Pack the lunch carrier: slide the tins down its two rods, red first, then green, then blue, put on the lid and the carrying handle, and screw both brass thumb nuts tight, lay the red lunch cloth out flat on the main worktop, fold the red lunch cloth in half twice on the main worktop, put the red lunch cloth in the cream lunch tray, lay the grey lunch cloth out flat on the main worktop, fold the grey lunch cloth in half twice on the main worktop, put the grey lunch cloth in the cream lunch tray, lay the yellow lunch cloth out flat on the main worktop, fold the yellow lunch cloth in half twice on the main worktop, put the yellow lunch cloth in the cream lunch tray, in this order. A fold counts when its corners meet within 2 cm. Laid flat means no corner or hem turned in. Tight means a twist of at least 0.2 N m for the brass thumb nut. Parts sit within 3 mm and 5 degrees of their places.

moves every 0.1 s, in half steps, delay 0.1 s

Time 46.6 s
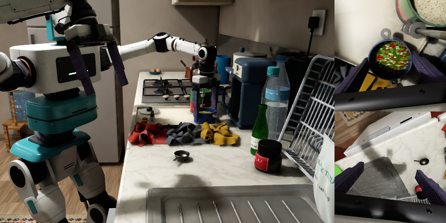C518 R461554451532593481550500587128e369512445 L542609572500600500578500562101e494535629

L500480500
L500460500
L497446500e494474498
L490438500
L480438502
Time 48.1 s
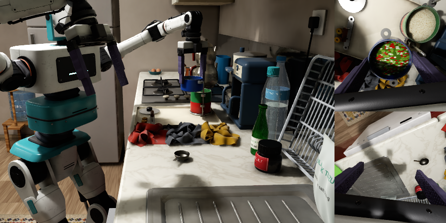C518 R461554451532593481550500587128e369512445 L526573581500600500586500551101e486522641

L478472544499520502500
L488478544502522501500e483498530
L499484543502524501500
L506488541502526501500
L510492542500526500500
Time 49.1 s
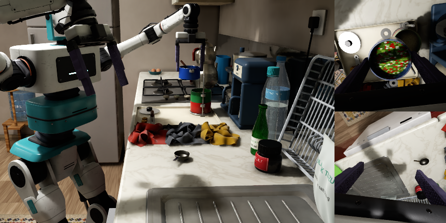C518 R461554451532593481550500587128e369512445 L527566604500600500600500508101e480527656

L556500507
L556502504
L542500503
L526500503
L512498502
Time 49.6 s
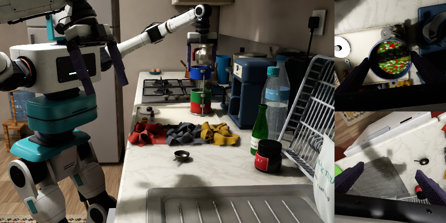C518 R461554451532593481550500587128e369511445 L540566606500600500600500506101e484526649

L503498500
hold
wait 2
L500500500
L500504500e497496500
L500508500e497498503
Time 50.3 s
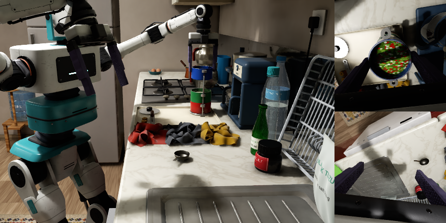C518 R461554451532593481550500587128e369511445 L541567607500600500600500507101e484526648

L498508499e500502503
L500510500e500504503
L500510500e500504503
L500510500e500504503
L500510500
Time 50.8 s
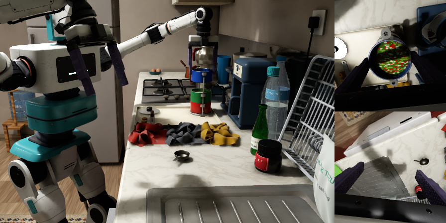C518 R461554451532593481550500587128e369511445 L541570606500600500600500506101e484526649

L499510502
L499508502
L498508499
L498508499
L500510500
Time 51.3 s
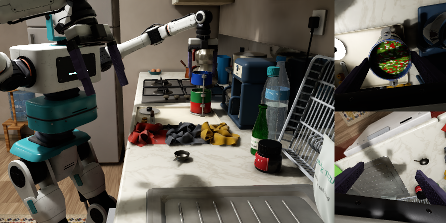C518 R461554451532593481550500587128e369512445 L541573606500600500600500507101e484528650

L500510500
L500508500
L500508500
L498510499
L498510499
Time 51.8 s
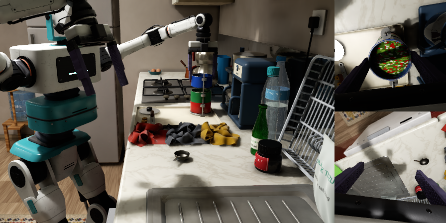C518 R461554451532593481550500587128e369512445 L541576607500600500600500507101e484529651

L500508500
L500508500
L500510500
L500510500
L499508502
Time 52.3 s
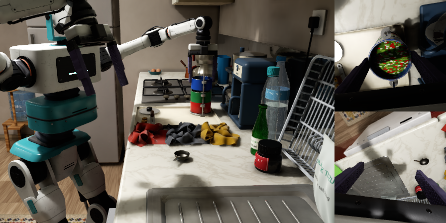C518 R461554451532593481550500587128e369512445 L541579606500600500600500507101e484530652

L497508500
L498510499
L500510500
L500508500
L500510500
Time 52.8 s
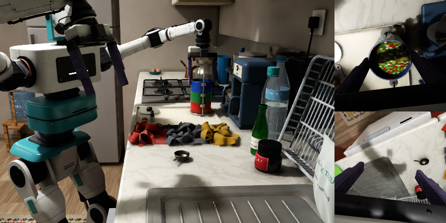C518 R461554451532593481550500587128e369512445 L541582606500600500600500507101e484532653

L500512500
L500498500
hold
L500498500500500500500
hold
hold
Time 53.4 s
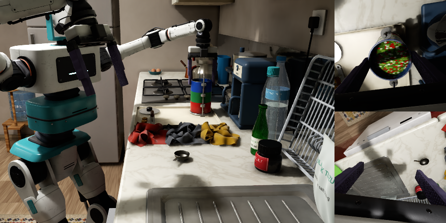C518 R461554451532593481550500587128e369512445 L541582606500600500600500507101e484532653

hold
L500500500500500500511
hold
hold
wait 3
L500490500
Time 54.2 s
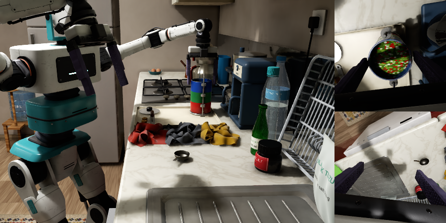C518 R461554451532593481550500587128e369512445 L541582606500600500600500507112e484532653

L500480500
L496464499
L486458501500502500490
L464472499
L442490499500500500481
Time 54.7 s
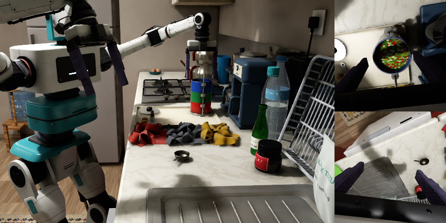C518 R461554451532593481550500587128e369512445 L538574606500600500600500506112e484530652

L432500499
L430500497500500503473
L430500497500500503500e476506532
L432500499500500500464e478508531
L429500499
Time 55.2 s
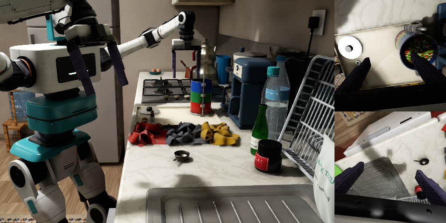C518 R461554451532593481550500587128e369512445 L520574606501600500600499506088e478532661

L432502499500500503491
L434508498
L439518499500500503495
L444532499
L452546499499500502495
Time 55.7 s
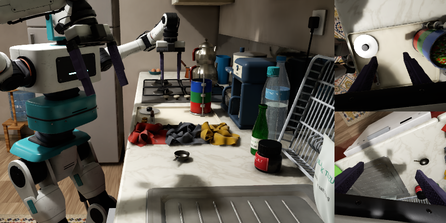C518 R461554451532593481550500587128e369512445 L502577606501600500600499506064e473537668

L456552500
L456552500500500503495
L453552501
L454550499499500502495
L456550500
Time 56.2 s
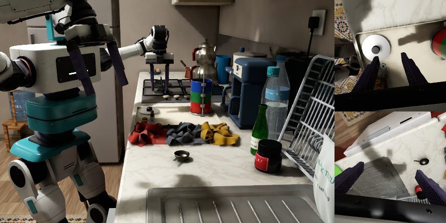C518 R461554451532593481550500587128e369512445 L489591606500600500600500506048e469545673

L456552500500500500497
L460556501
L469556500
L480558499
L490558500
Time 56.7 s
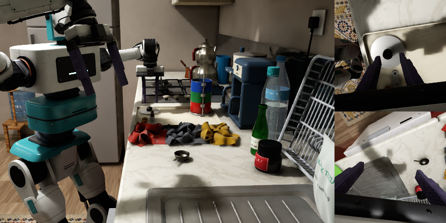C518 R461554451532593481550500587128e369512445 L479606606500600500600499506046e465552677

L496546502
L497528500
L498512499
hold
hold
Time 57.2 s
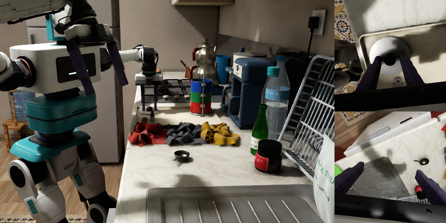C518 R461554451532593481550500587128e369512445 L478614606500600500600500506046e463554679

L500500500499500502460
L500500500500500500460
L500500500500500500460
hold
hold
L499500502500500500469
